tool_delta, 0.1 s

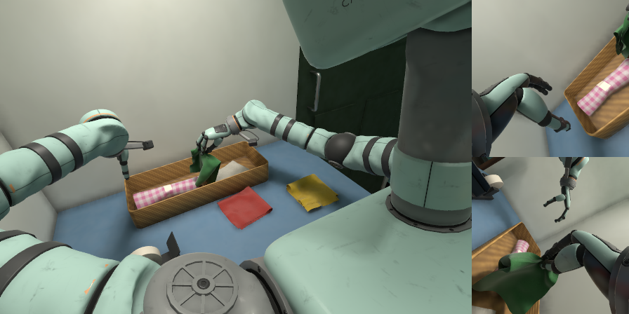R -142 430 683, -56 82 6, -77 -50 -39, 0, tips 13 30 105, 18 42 105, 4 43 106. L -333 368 543, -15 98 12, 42 17 -89, 68, tips 13 1 105, 18 -80 105, 3 -80 105. Base. Camera 1370, -5 56 83, 100 8 0

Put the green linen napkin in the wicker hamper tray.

R503491507501500499500t503531485i498482490m501489494 L500500500500500500501t500500500i500500500m500500501 B500500500
